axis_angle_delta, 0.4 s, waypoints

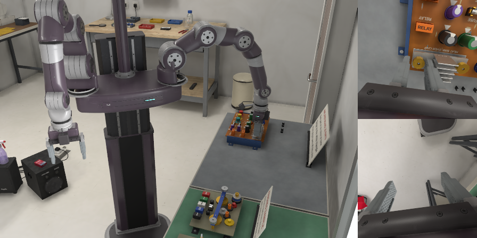R 320 -260 245, 0 0 -100, 0 100 0, 94. L 88 604 75, -1 -1 -100, -80 60 0, 32. Base. Camera 1402 -136 938, -85 22 -47, 26 97 -1

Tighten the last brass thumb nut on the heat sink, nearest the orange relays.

right position: 0.0 0.0 0.0; rotation: 0.93 -0.34 0.11 0.1
left position: 0.0 -0.1 0.0; rotation: 0.00 0.01 1.00 51.7
base: 0.0 0.0 0.0
